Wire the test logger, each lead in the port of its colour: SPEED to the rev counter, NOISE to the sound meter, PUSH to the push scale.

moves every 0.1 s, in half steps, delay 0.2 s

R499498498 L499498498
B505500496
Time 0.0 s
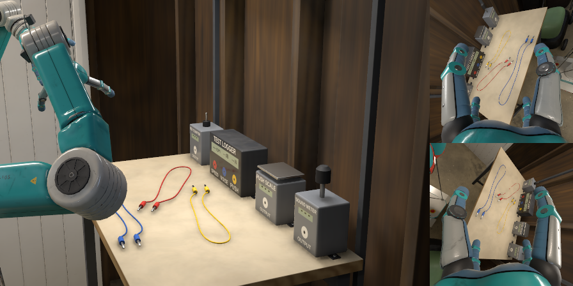C516 R426557544502561579598481512126t500427623i572500623m500572623r428500623e451572454 L389552651572563470472487405126t500573623i573500623m500427623r427500623e313579686

B518500487
L504498502 B532499474
L514500504 B541499467
B540500468
B530499475
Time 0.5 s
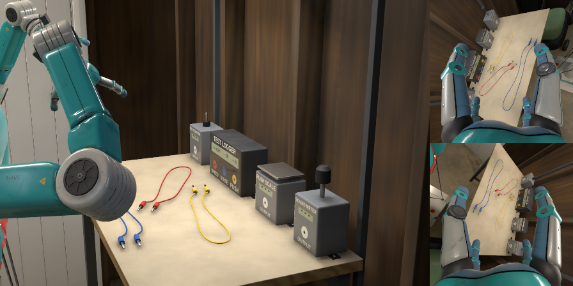C516 R436557543506561579598481507126t500427623i572500623m500572623r428500623e455572453 L404552651571562467468487406126t500573623i573500623m500427623r427500623e326579688

B515498490
R490494499
hold
hold
R504500500 L503500501
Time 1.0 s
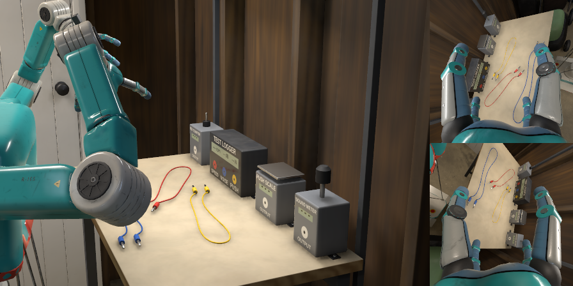C516 R445557541511561578598481501126t500427623i572500623m500572623r428500623e460572449 L420552651568562462462487409126t500573623i573500623m500427623r427500623e349578694

hold
hold
hold
L502498499
hold
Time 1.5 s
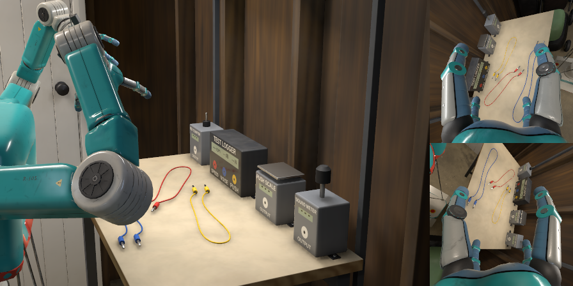C516 R446557542510561578598481502126t500427623i572500623m500572623r428500623e461572450 L420552651569562463462487408126t500573623i573500623m500427623r427500623e348579694

Lt500497500i496500500m500504500r504500500 B500500500
L502502499498502501500t500488500i488500500m500512500r512500500
L508510498497506502500t500488500i488500500m500512500r512500500
L514520497496510505500t500490500i489500500m500511500r511500500
L518530495496514505500t500493500i489500500m500511500r511500500
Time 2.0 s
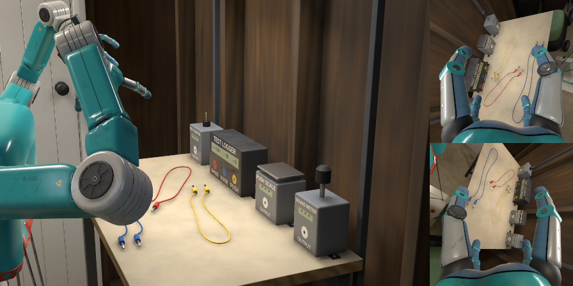C516 R446557542510561578598481502126t500427623i572500623m500572623r428500623e461572450 L421553651568563461461486409117t500565624i565500624m500435624r435500624e348579694

L522542494495520507500t500495500i489500500m500511500r511500500
L527550494494522510500t500495500i489500500m500511500r511500500
L527556494493522511500t500494500i489500500m500511500r511500500
L527560494493524511500t500493500i489500500m500511500r511500500
L527560494494524510500t500492500i488500500m500512500r512500500e503502501
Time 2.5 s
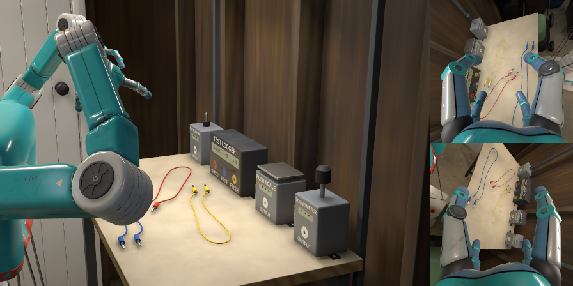C516 R446557542510561578598481502126t500427623i572500623m500572623r428500623e461572450 L427565649555565448448478417090t500554624i549500623m500451623r451500623e349582694

L527562494495524512500t500491500i488500500m500512500r512500500
L525566495498524513500t500491500i489500500m500511500r511500500
L525566495497524511500t500490500i494500500m500506500r506500500
L526568492497524511500t500488500i496500500m500504500r504500500
L526570492500524512500t500497499i494500498m500506498r506500498
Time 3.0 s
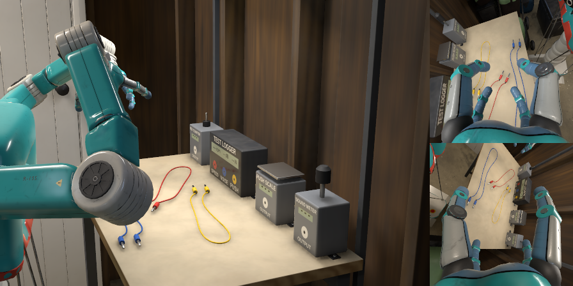C516 R446557542510561578598481502126t500427623i572500623m500572623r428500623e461572450 L434583648534567434434467432061t500542624i533500624m500467624r467500624e352582694

L526572492501524513500t500488496i480500493m500520493r520500493
L526574492501522513500t500497499i497500499m500503499r503500499
L523574492502520512500t500488497i488500496m500512496r512500496
L520572491503520510500t500501502i510500503m500490503r490500503
L519572489503520510500
